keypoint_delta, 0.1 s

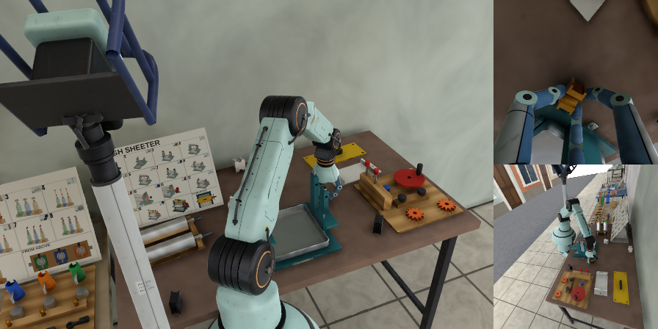R 196 942 1118, 0 100 0, 56 0 -83, 26, tips 0 -25 146, 15 11 144, -15 11 144. Base. Camera 978, -5 57 82, 100 10 0

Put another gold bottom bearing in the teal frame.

R509469517508500488492500514t500515494i498490497m503489496
